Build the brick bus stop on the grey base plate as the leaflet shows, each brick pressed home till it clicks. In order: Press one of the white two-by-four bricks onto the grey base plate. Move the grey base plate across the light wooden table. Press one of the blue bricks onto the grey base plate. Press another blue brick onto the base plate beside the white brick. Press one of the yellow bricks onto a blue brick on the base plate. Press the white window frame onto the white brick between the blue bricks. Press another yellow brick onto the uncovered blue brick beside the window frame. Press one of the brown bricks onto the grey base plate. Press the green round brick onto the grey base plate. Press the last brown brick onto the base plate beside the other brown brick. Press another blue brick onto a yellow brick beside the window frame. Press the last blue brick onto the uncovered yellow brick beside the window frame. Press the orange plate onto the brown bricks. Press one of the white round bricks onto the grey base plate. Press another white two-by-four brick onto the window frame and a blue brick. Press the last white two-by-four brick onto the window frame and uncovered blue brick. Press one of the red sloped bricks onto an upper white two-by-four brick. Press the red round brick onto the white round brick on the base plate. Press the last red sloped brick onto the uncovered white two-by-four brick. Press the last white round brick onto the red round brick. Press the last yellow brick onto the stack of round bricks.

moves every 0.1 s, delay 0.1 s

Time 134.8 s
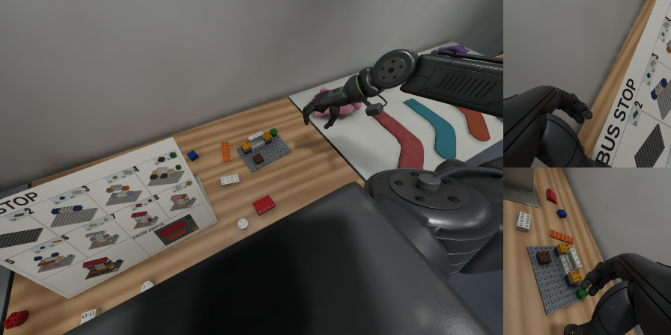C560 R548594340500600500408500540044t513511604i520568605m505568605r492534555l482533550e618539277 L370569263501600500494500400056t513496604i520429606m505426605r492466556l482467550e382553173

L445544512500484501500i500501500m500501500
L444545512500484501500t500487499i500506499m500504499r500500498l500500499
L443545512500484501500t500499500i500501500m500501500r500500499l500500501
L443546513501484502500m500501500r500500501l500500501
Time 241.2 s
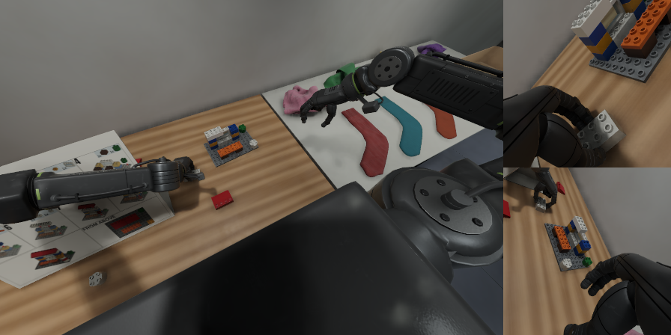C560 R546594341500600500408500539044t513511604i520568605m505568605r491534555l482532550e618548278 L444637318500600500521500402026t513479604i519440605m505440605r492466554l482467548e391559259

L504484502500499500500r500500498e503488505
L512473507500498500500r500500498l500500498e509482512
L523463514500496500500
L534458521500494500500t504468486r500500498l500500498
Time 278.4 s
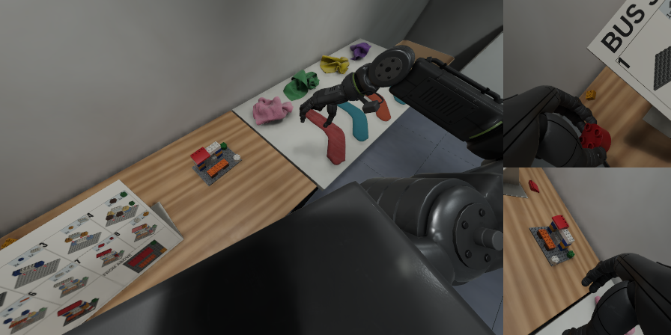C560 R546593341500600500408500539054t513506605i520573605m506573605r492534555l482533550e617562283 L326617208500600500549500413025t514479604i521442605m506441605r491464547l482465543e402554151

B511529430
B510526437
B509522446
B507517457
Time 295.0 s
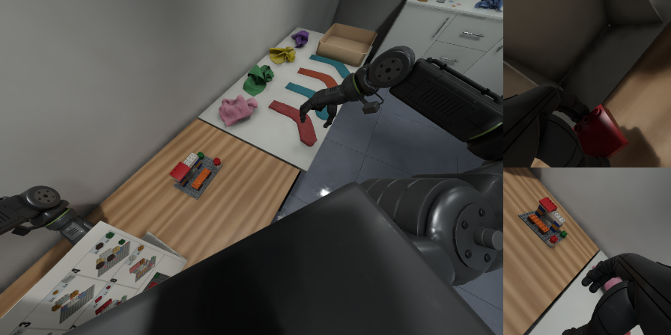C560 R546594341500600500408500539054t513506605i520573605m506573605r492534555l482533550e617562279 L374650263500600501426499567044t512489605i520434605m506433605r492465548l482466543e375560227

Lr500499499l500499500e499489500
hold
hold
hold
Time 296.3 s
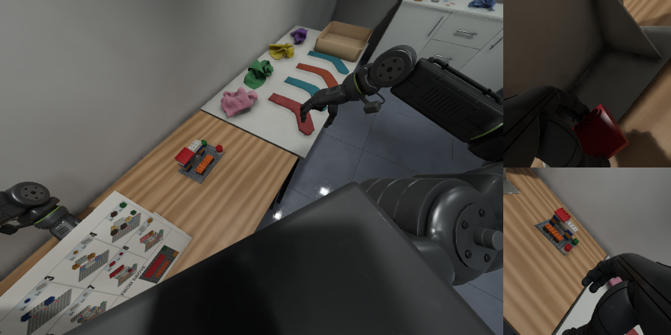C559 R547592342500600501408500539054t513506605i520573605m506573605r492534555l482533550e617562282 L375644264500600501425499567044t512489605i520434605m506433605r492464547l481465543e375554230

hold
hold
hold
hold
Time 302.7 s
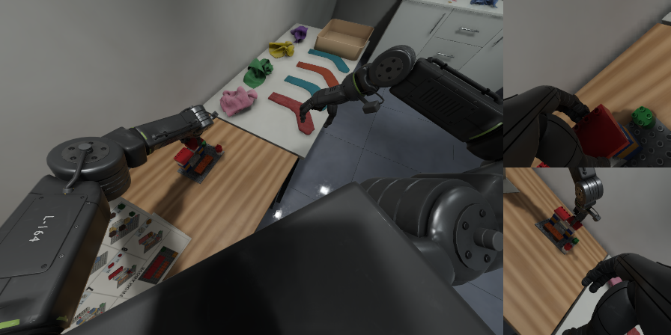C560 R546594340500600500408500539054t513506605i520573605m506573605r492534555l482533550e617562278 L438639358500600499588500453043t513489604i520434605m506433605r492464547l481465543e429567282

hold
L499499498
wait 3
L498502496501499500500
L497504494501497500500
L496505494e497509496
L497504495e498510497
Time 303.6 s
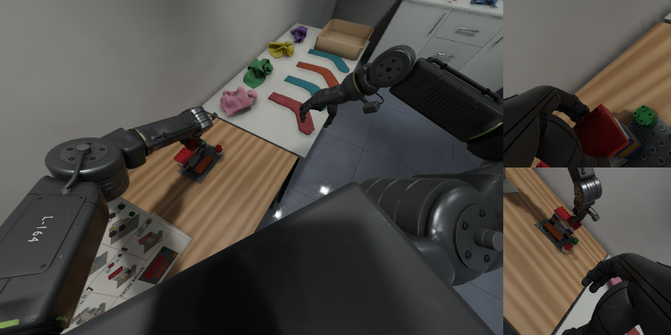C560 R546594340500600500408500539054t513506605i520573605m506573605r492534555l482533550e617562278 L438640357500600500589500454043t513489604i520434605m506433605r492464547l481465543e428567282

Le499510497
L499502497
hold
L500501499e502508498
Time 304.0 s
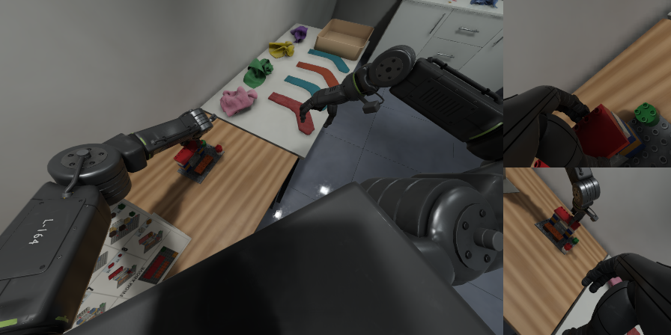C560 R546594340500600500408500539054t513506605i520573605m506573605r492534555l482533550e617562278 L437642356500600500590500455043t513489604i520434605m506433605r492464547l481465543e427570281

L500503499e503510498
L499504498e502511498
L499503498
hold
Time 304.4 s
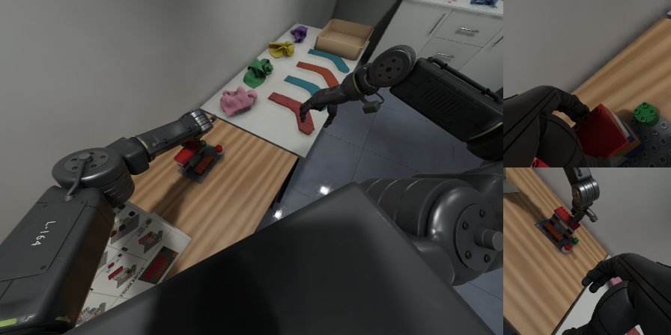C560 R546593340500600500408500539054t513506605i520573605m506573605r492534555l482533550e617562278 L437642356500600500590500455043t513489604i520434605m506433605r492464547l481465543e427572280

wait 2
Lt501491500i499506500m500502500
L499499499t500497500i500502500m500501500
Lt500501500i500499500m500499500e501504498
L500498498t500501500i500499500
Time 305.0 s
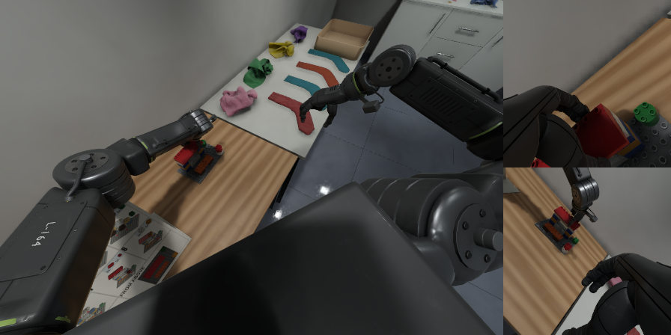C560 R546593341500600500408500539054t513506605i520573606m506573605r492534555l482533550e616562279 L437642356500600500590500455044t513490605i520434605m506433605r492464547l481465543e427573280

L500491498t500501500i500498500m500498500
L500483498t500502500i500497500m500497500
L500477499t500504500i500495500m500495500r500501501l500501501
L500478498500500499500t500503500r500501504l500500502e493485502
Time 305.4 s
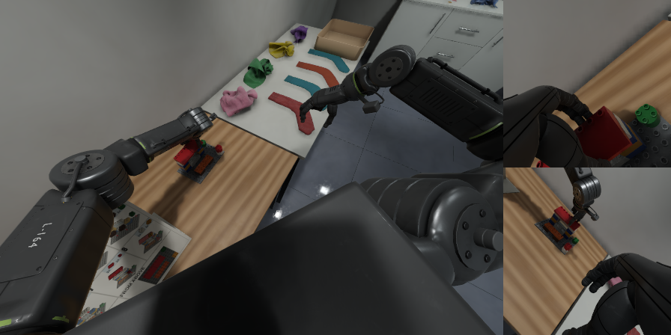C560 R546594340500600500408500539054t513506605i520573605m506573605r492534555l482533550e617562278 L437639356500600500589500455050t513492604i520431605m506430605r492464547l481465543e426573279

L506484494r500501503l500501503e495482503
L512491489r500502503l501502505e497481503
L517496485m499500500r500502503e500482504
L517499484l500500502e502486504
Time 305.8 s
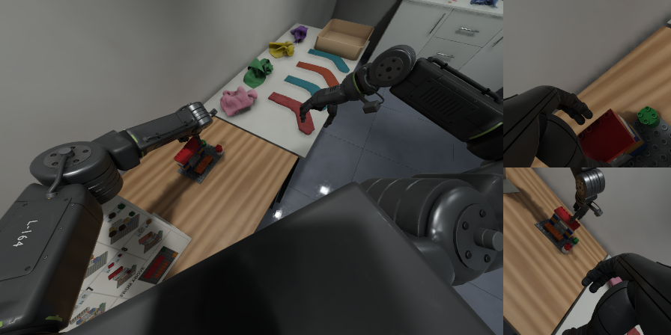C560 R546593340500600500408500539054t513506605i520573605m506573605r492534555l482533550e617562278 L439635355500600500589500455055t513495604i520427605m506427605r492466551l482467547e424568280

L512504488r500500502l500500501
L506508493l500500501
L502513497r500500501
L500515498r500500501e505516498
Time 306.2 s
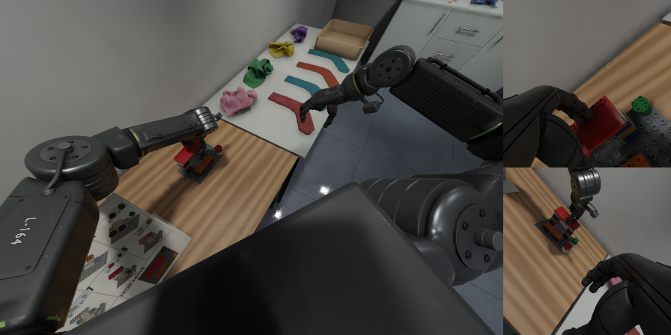C560 R546594341500600500408500539054t513506605i520573605m506573605r492534555l482533550e617562278 L443636351500600500589500455055t513495604i520427605m505427605r492467554l482467549e424565281

L500516498l501500501e505518497
L499517498r500499501e505519497
L498516499i500498500
L498511499
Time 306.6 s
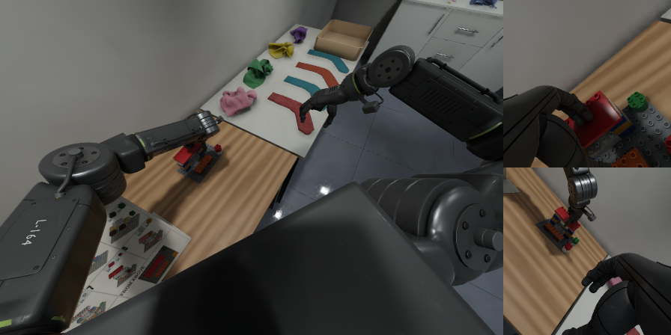C560 R546594341500600500408500539054t513506605i520573605m506573605r492534555l482533550e616562279 L443640352500600501589501455054t513495604i520430605m505427605r492467555l482467550e425569281

L498495500
L500480498e496483503
L500471497e495472505
L500470497e496470505
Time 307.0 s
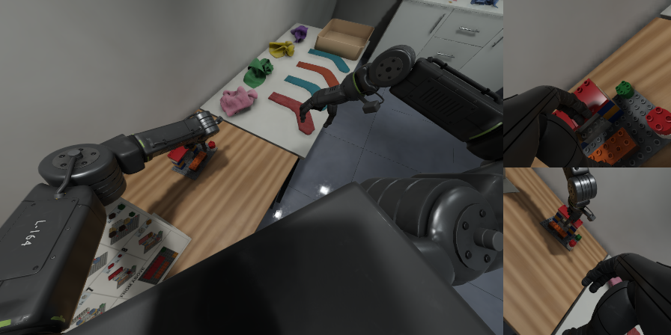C560 R546594340500600500408500539054t513506605i520573606m506573605r492534555l482533550e617562278 L443639351500600500589500455056t513495604i520427605m505427605r492466555l483467550e425569280

L499479498e498479504
L499488499
hold
hold
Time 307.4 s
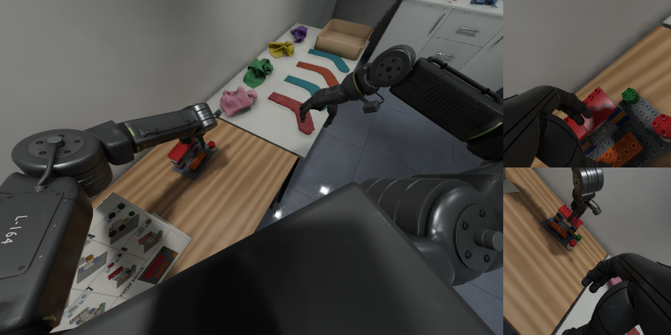C560 R546593341500600500408500539054t513506605i520573605m506573605r492534555l482533550e617562278 L443632351501600500589500455056t513495604i520427605m505427605r492466555l483467550e424561281

hold
hold
L490502504
L480504508
L473506511
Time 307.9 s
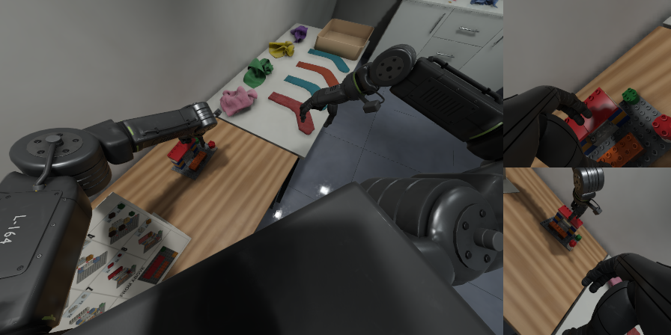C560 R546593340500600500408500539054t513506605i520573605m506573605r492534555l482533550e617562278 L443632352501600500589500455056t513495604i520427605m505427605r492466555l483467550e424561281

L473507511
L480509508
L489511504
L495514501e506516499
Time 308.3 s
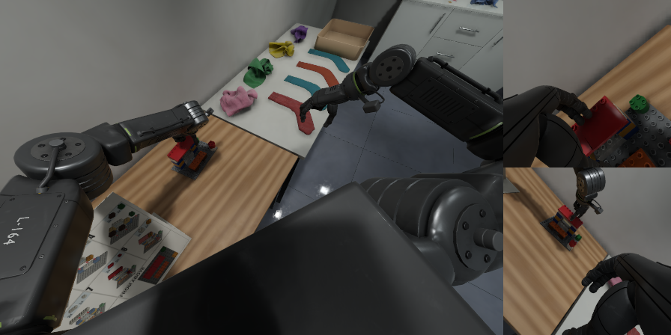C560 R546593340500600500408500539054t513506605i520573605m506573605r492534555l482533550e617562278 L435635355501600500589499455056t513495604i520427605m505427605r492466555l483467550e423563281

L499517499e506521497
L500518498e507522497
L500519498500500500500i500501500e507520496
L499517498i500503501m501499501
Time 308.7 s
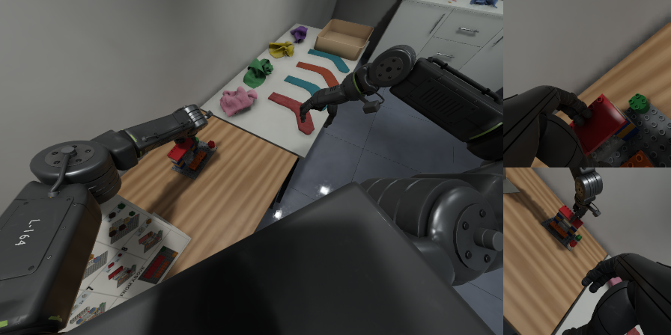C560 R546593341500600500408500539054t513506605i520573605m506573605r492534555l482533550e616562279 L434638356500600500589500455056t513495604i520426605m505428605r492466555l483467550e424568280

L499514498
L499504499i500504501
L499493499i500505501e496491501
L499484499i500506501m500498501e493482501
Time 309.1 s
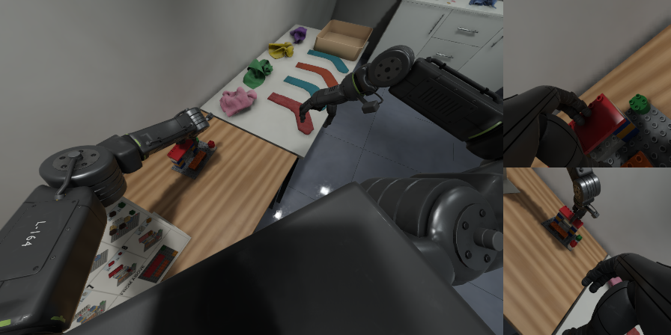C560 R546594341500600500408500539054t513506605i520573606m506573605r492534555l482533550e616562280 L433639357497600503589503455057t513495604i520424605m505428605r492466555l483467550e424570281

L499477499e494476503
L500478497i500501500m500499500e496480504
Li500498500
L500493497m500501500
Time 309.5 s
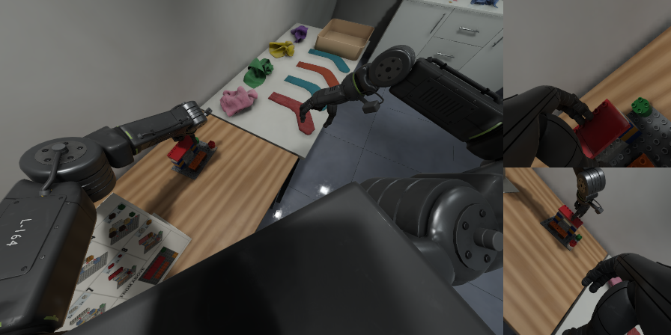C560 R546594340500600500408500539054t513506605i520573605m506573605r492534555l482533550e617562278 L434634356500600500589500455055t513495604i520429606m505426606r492466555l483467550e423564280

hold
hold
hold
L495495490500503500500e488490496
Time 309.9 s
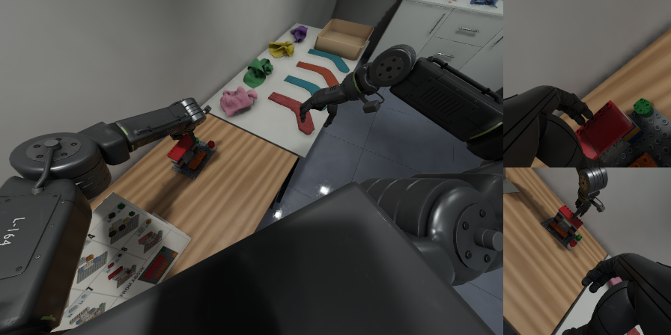C560 R546593341500600500408500539054t513506605i520573605m506573605r492534555l482533550e617562278 L434632356500600500589500455055t513495604i520427606m505427606r492466555l483467550e422563280

L489490481500507500500e474479491
L481485467500512500500e455471481
L474480458500515500500e447462474
L470477449500518500500e443458465
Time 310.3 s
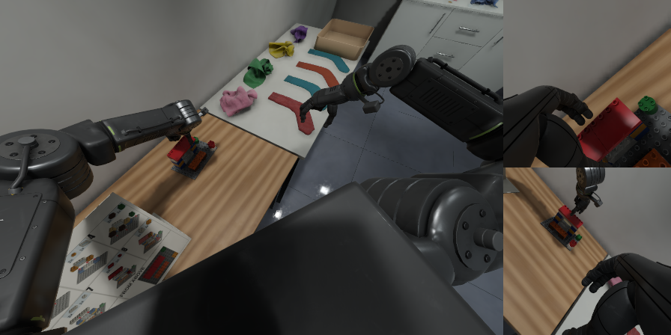C560 R546594340500600500408500539054t513506605i520573605m506573605r492534555l482533550e616562278 L431630352500600500587500450055t513495604i520427606m505427606r492466555l483467550e415558278

L467475444499520500500e442459456
L467474440499521499500e442465447
L466473439499522499500e444474439
L466472439499522499500
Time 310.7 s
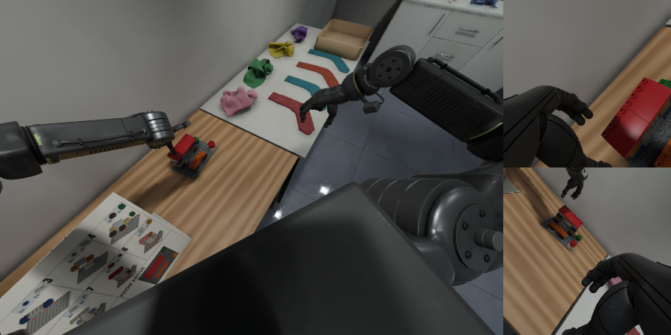C560 R546594340500600500408500539054t513506605i520573605m506573605r492534555l482533550e617562278 L422623336499600501575501433055t513495604i520427606m505427606r492466555l483467550e397545266

L466472440499522500500
L466473440499522500500
L466473441499522500500
L466473441500522500500e472501407
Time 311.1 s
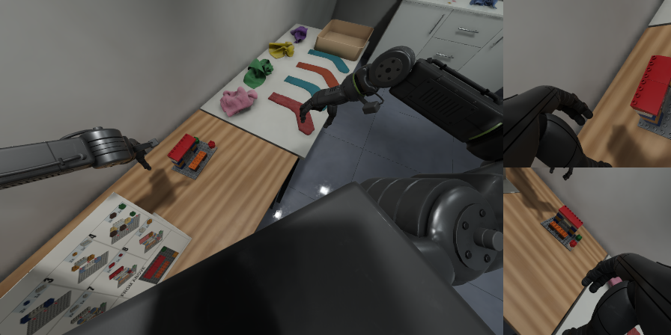C560 R546594341500600500408500539054t513506605i520573605m506573605r492534555l482533550e617562278 L411615318500600500557500418055t513495604i520427606m505427606r492466555l483467550e381539243

L466472441500522500500e479510401
L466473440500522500500
L466472441500522500500
L466473441500522500500
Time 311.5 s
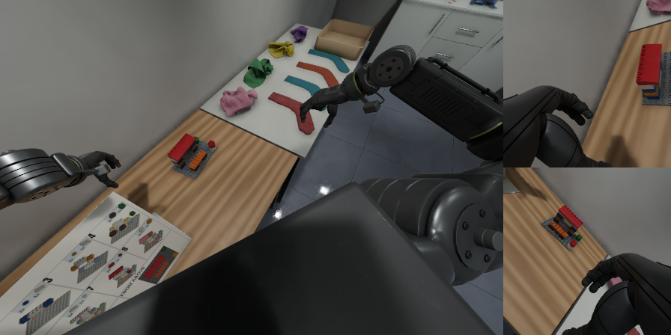C560 R546593341500600500408500539054t513506605i520573605m506573605r492534555l482533550e617562279 L400606299500600500536500407055t513495604i520427606m505427606r492466555l483467550e374540213

L466473442500522500500
L466473442500522500500
L466473442500522500500
L468474444500521500500
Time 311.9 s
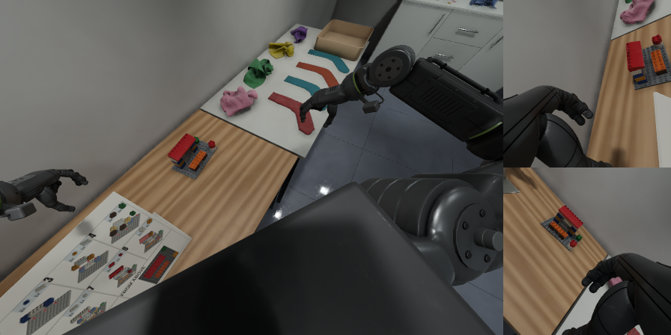C560 R546593341500600500408500539054t513506605i520573605m506573605r492534555l482533550e617562279 L390597281500600500513500401055t513495604i520427606m505427606r492466555l483467550e377549185

L471476448500520500500
L475480457500516500500
L481484467500511500500
L488490479
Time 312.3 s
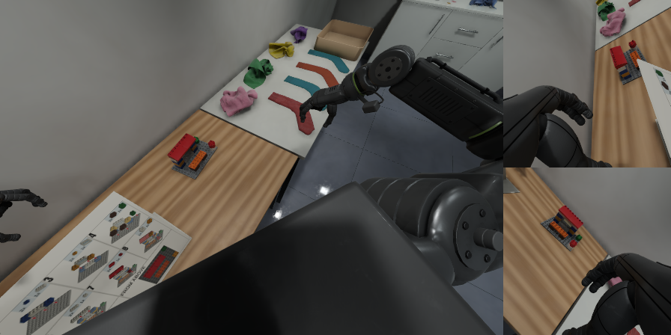C560 R546593341500600500408500539054t513506605i520573606m506573605r492534555l482533550e617562279 L380590266500600500492500400055t513495604i520427606m505427606r492466555l483467550e385559170

hold
hold
L499499497
hold
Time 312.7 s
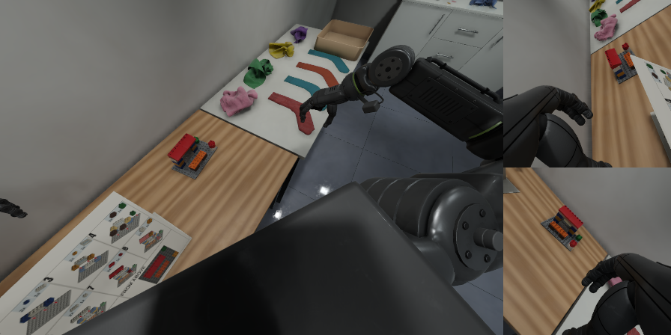C560 R546593341500600500408500539054t513506605i520573605m506573605r492534555l482533550e617562279 L377588261500600501487501401055t513495604i520427606m505427606r492466555l483467550e387561167

hold
B500501501
B499508510
B497521526
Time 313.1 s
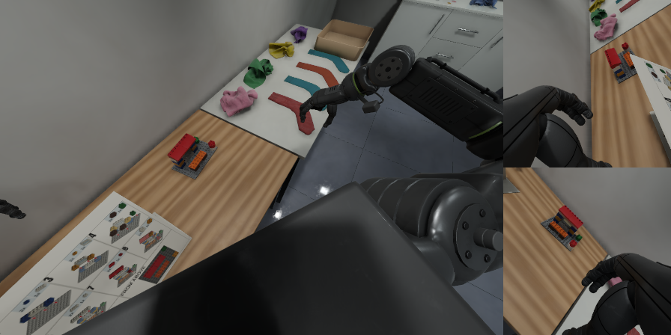C560 R546594341500600500408500539054t513506605i520573605m506573605r492534555l482533550e617562279 L377588260500600500487500401055t513495604i520427606m505427606r492466555l483467550e387561167

B495536544
B493546556
B492550561
B492548559
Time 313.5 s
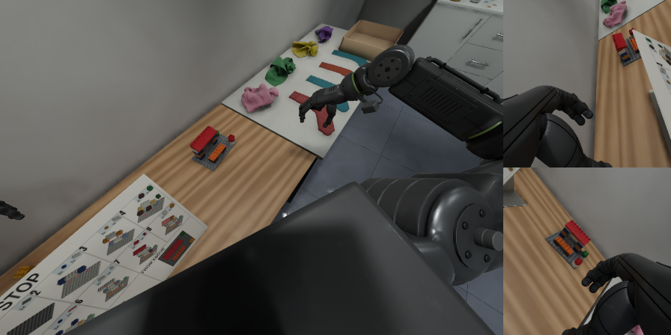C560 R545594340500600500408500539054t513506605i520573606m506573605r492534555l482533550e615562278 L376587259500600500487500401055t513495604i520427606m505427606r492466555l483467550e386561165

B493541551
B496529536
B498513517
hold
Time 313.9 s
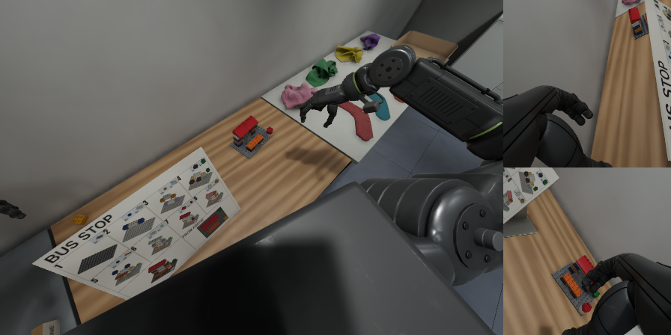C560 R547593341501600500408500539054t513506605i520573605m506573605r492534555l482533550e619562280 L378588261500600501487501401055t513495604i520427606m505427606r492466555l483467550e389561168

hold
hold
hold
hold
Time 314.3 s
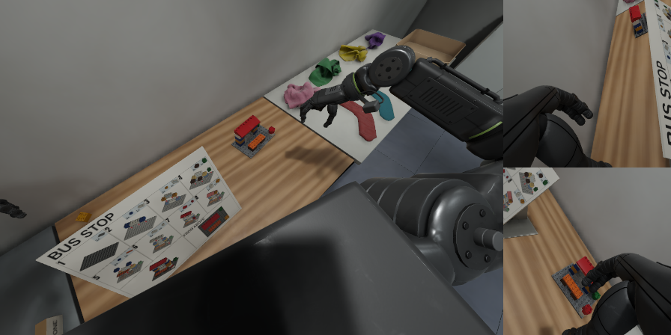C560 R546594341500600500408500539054t513506605i520573605m506573605r492534555l482533550e616562279 L377587260499600500487500401055t513495604i520427606m505427606r492466555l483467550e386561166

hold
hold
hold
hold
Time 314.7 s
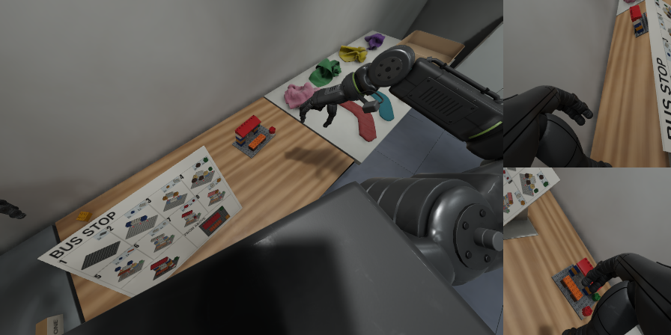C560 R546593341500600500408500539054t513506605i520573605m506573605r492534555l482533550e617562280 L377588260500600500487500401055t513495604i520427606m505427606r492466555l483467550e387561167

hold
hold
R491504494500497500500t500504500i500496500m500496500
R481509488500494500500m500495500
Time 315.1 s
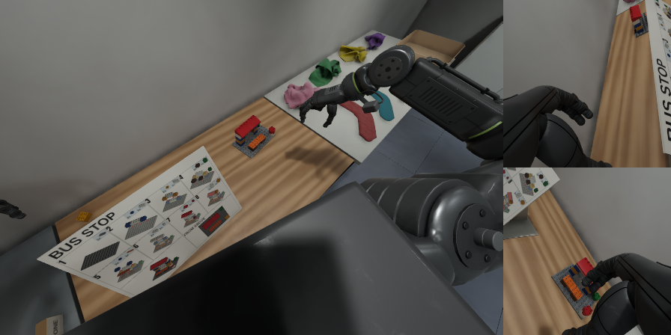C560 R546594341500600500408500539054t513506605i520573605m506573605r492534555l482533550e617562279 L377588260500600500487500401055t513495604i520427606m505427606r492466555l483467550e387561167

R467516481500490500500t500504500i500496500
R457520475500487500500t500503500i500499500
R448524470500485500500t500508499i500496499m499496499r500501498l500500498
R444526466500483500500t500501500i500499500m500499500r500500501l500500499
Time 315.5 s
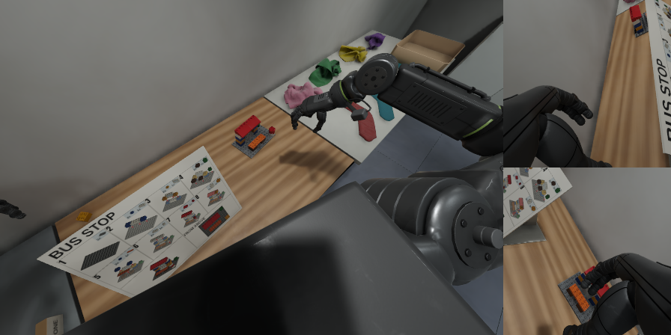C560 R538598337500600500405500531045t513510605i520569606m506568605r492534555l482533550e616559283 L377588260500600500487500401055t513495604i520427606m505427606r492466555l483467550e387561167

R441528464500482501500r500500501l500500501
R440529464500482501500l500500501
R440529464500482501500m500501500
R440529463500482501500
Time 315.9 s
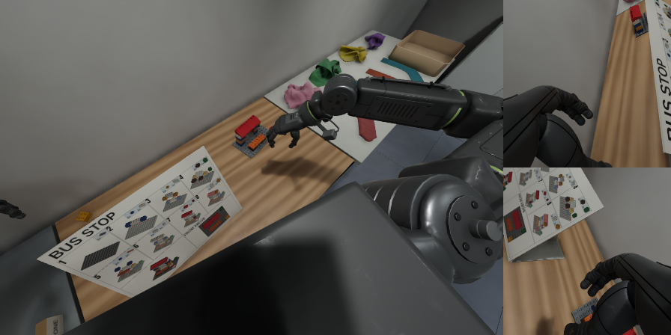C560 R520606326501600500401501513043t513512605i520568605m506567605r492534556l482533550e610553296 L377588260500600500487500401055t513495604i520427606m505427606r492466555l483467550e387561167

R440529462499481501500
R441529460499481501500
R444528456499481501500
R449528450500482502500
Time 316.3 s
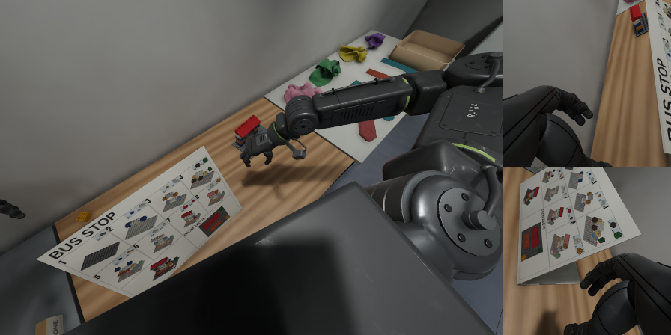C560 R501616315501600500400501493043t513511605i520568605m506567605r492534556l482533550e594548316 L377588260500600500487500401055t513495604i520427606m505427606r492466555l483467550e387561167

R457527444500482502500
R464527439500482502500
R469526436500482501500
R471526434500482501500
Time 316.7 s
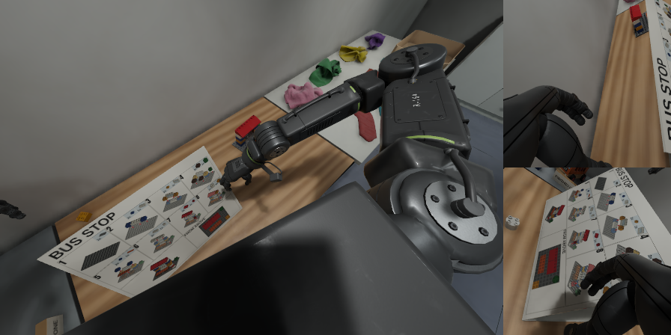C560 R487625299501600500404501474043t513511605i520568605m506567605r492534556l482533550e574553328 L377588260500600500487500401055t513495604i520427606m505427606r492466555l483467550e388561167

R472525433500482501500
R472525433499482501500
R473525433499482501500
R473525434499482501500
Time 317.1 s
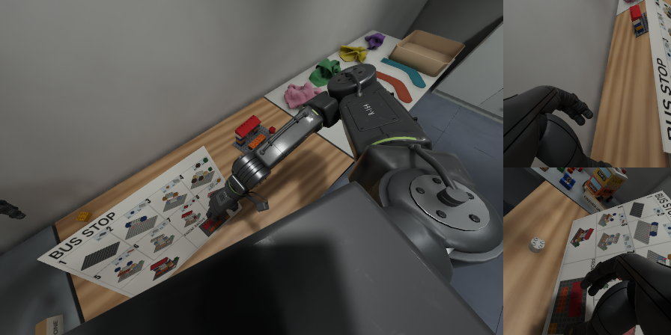C560 R478633279501600500411501455043t513511605i520568605m506567605r492534556l482533550e555565332 L377588260500600500487500401055t513495604i520427606m505427606r492466555l483467550e388561167

R473525434500482501500
R473526435500482501500
R475526438500483501500
R478527444500484501500
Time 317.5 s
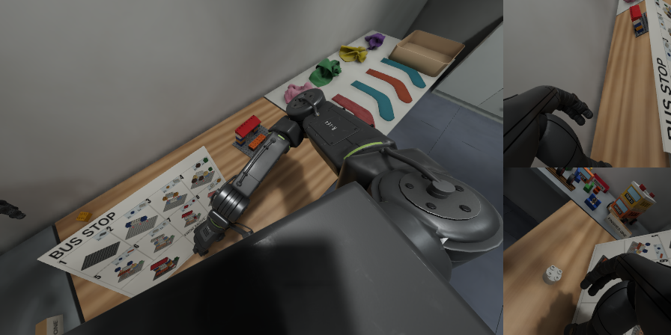C560 R469641258501600500421501438043t513511605i520568605m506567605r492534556l482533550e533578328 L377588260500600500487500401055t513495604i520427606m505427606r492466555l483467550e388561167

R484527458500487501500
R490526472500491501500
R495518485
R499510493
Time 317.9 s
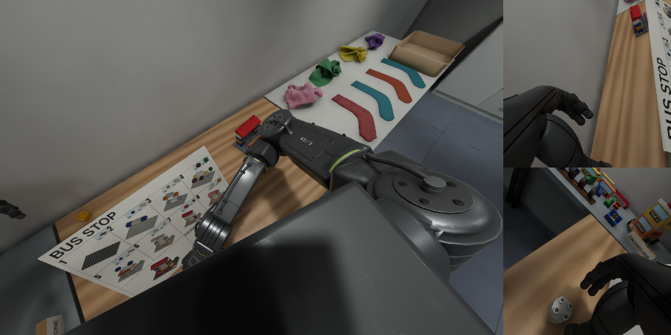C560 R463650244501600500431501427043t513511605i520568605m506567605r492534556l482533550e519586321 L378588260500600500487500401055t513495604i520427606m505427606r492466555l483467550e388561167

hold
hold
hold
hold
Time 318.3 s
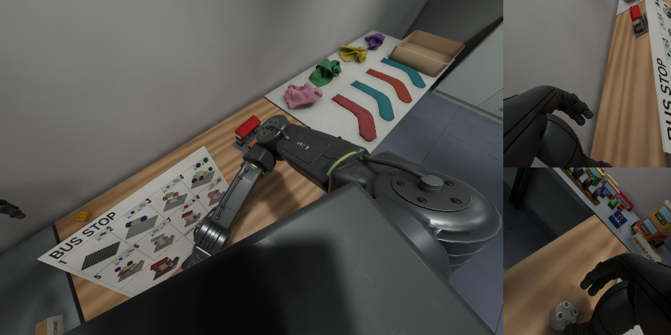C560 R463653242500600500433500426043t513511605i520568605m506567605r492534556l482533550e518588319 L378588260500600500487500401055t513495604i520427606m505427606r492466555l483467550e388561167

R501509501e508512496
R502518501e514521492
R503525501
R503525500
R502518500
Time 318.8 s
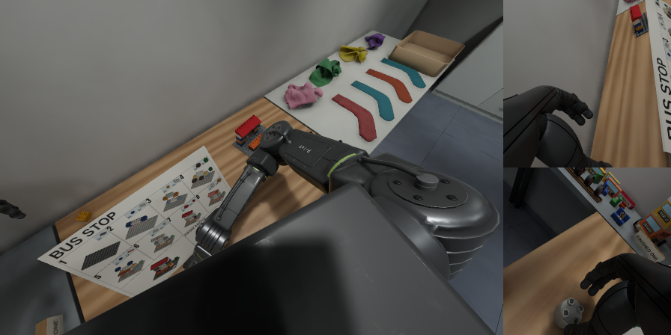C560 R463657242500600500433500426043t513511605i520568605m506567605r492534556l482533550e521593317 L378588260500600500487500401055t513495604i520427606m505427606r492466555l483467550e388561167

hold
hold
hold
hold
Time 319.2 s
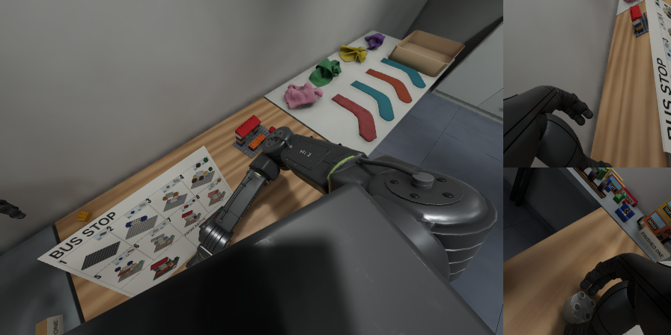C560 R463661242500600500433500426043t513511605i520568605m506567605r492534556l482533550e522595316 L377588260500600500487500401055t513495604i520427606m505427606r492466555l483467550e388561167

hold
Rt500506500i500494500m500495500
Rt500511500i500489500m500489500
Rt500512500i500488500m500488500
Rt500502500i500498500m500499500
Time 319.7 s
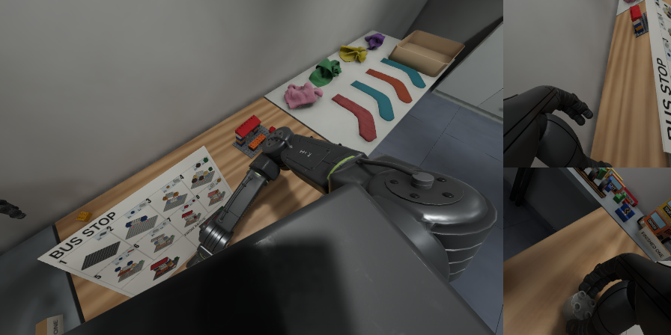C560 R463661242500600500433500426029t513518605i520560606m506560605r492534556l482533550e522595316 L378588260500600500487500401055t513495604i520427606m505427606r492466555l483467550e388561167

Rt500508498i499497499m500498499r500500499l500500499
Rt501517495i499494498m499494497r500500497l501500498
Rt502520493i499490497m499491496
Rt502518494l501500498
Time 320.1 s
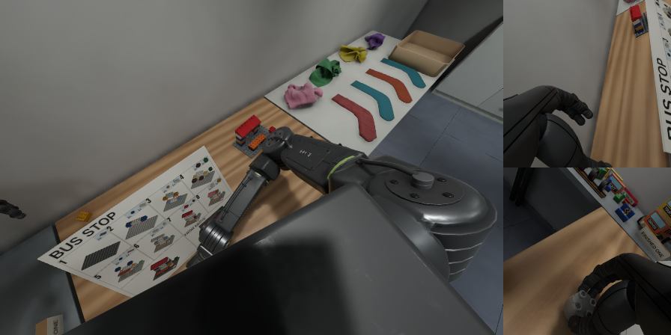C560 R463661242500600500433500426026t513521604i520559605m505560605r492534554l482533549e522595316 L378588260500600500487500401055t513495604i520427606m505427606r492466555l483467550e388561167

R501494500t502519494i499488497m500489497r500500498l500500498
R501483500500501500500r500500498l500500498
R505472507500504500500r500500498l500500498
R512463518500509500500
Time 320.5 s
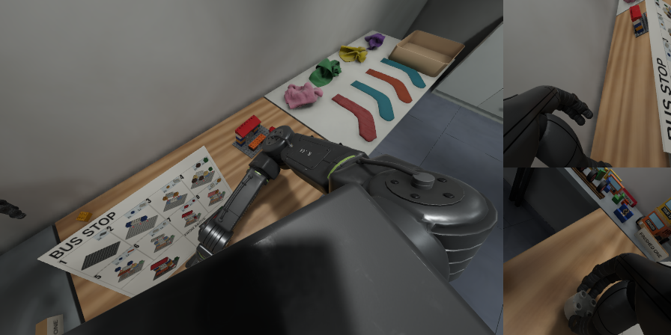C560 R463660242500600500433500426024t513521604i521558605m505559605r492534552l482533547e522595316 L378588260500600500487500401055t513495604i520427606m505427606r492466555l483467550e388561167

R521465533500514500500t502520494i498490497r499500498l500501498
R528474547500518501500
R534485557500519500500
R537492562500520500500r500501498l500501499
